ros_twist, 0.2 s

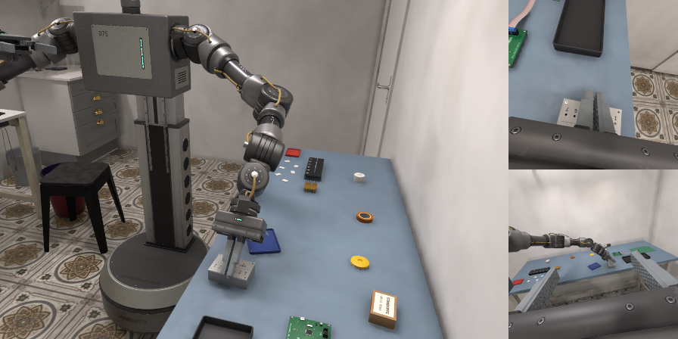R 435 -72 439, 16 98 -7, 98 -15 11, 110. L 684 560 45, 70 -6 -71, -9 -100 0, 4. Camera 1260 738 549, -89 -20 -40, -24 97 4

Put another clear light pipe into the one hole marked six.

right_twist: {linear: {x: 0.000, y: 0.000, z: 0.000}, angular: {x: 0.00, y: 0.00, z: 0.00}}
right_gripper: {position: 0.110}
left_twist: {linear: {x: -0.008, y: 0.002, z: 0.008}, angular: {x: 0.01, y: -0.01, z: 0.00}}
left_gripper: {position: 0.006}
